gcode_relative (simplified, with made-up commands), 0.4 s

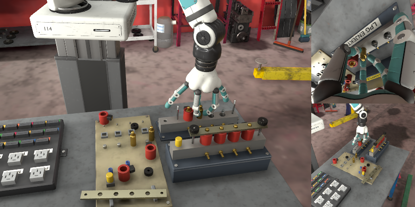R 328 467 937, 0 0 -100, 97 24 0, 24, tips 0 -20 147, 98 -32 140, 12 16 147, -12 16 147, -98 -32 141. Camera 1068 368 1477, -81 -5 -58, -6 100 1

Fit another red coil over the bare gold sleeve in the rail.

G91 G1 X0.8 Y-0.8 Z10.6 A-0.1 B0.0 C-0.5 S26.2
M100 (thumb) 0.0 -2.2 -0.4
M100 (index) 7.5 -2.7 -5.5
M100 (middle) 1.2 1.5 -0.1
M100 (ring) -1.1 1.4 -1.0
M100 (little) -7.1 -2.9 -6.1
